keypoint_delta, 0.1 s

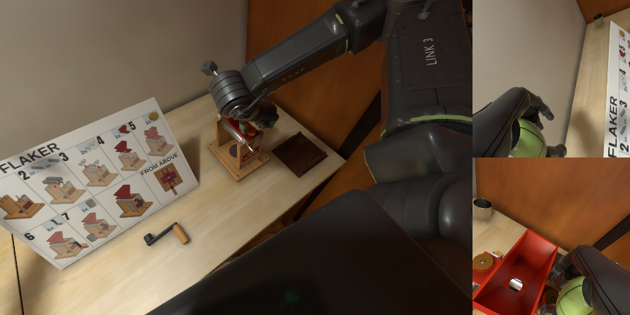R 46 431 400, -10 98 14, 80 -1 60, 23, tips 12 18 125, 15 68 125, 7 44 74, -10 40 66, -22 39 59. L -516 289 279, -1 100 1, -23 0 -97, 25, tips 15 -19 125, 15 -74 125, 7 -43 74, -10 -41 66, -21 -39 60. Base. Head -29 56. Camera 1419, 0 83 56, 100 0 0

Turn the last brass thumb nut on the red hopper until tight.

R481501491507500507492500495t505510499i500500500m500500500r500500499l500500500 L501500502500500504498501495t500500500i500500500m500499500r500500500l500500500 B500500500
